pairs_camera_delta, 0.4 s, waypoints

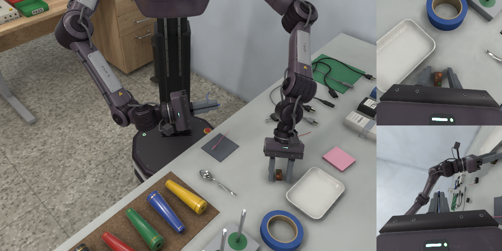R 75 -62 978, 98 -19 1, 16 86 48, 4. L 283 161 1020, -6 96 27, -99 -8 8, 41. Camera 850, 0 -71 -70

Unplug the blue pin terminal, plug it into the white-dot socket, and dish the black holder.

R: position x=+0 y=+0 z=+0 grip=-3 | L: position x=+7 y=-43 z=-20 rotation rx=+2.5 ry=-2.8 rz=-1.7
